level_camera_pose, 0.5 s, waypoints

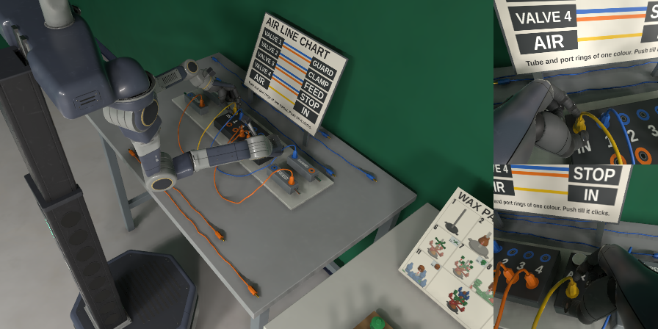R 67 1063 1173, -31 81 49, 84 0 54, 17, tips 15 24 124, 15 69 125, 6 43 71, -10 40 65, -21 39 59. L -35 1063 1405, 39 81 -44, -73 -2 -68, 12, tips 16 -28 124, 17 -66 125, 6 -44 65, -10 -42 57, -22 -41 52. Base. Camera 1980, 1 70 72, 100 -1 0
R517766543469581549584500554017t500500500i500500500m500500500r500500500l500500500 L491766601539581456427498432012t500500500i500500500m500500500r500500500l500500500 B500500500

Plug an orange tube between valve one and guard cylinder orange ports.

R517764543470583547584500554016i500499500m500500503r500500501 L491763602538582458427499432015t500503500i498497500m500501508r500501507l501502507
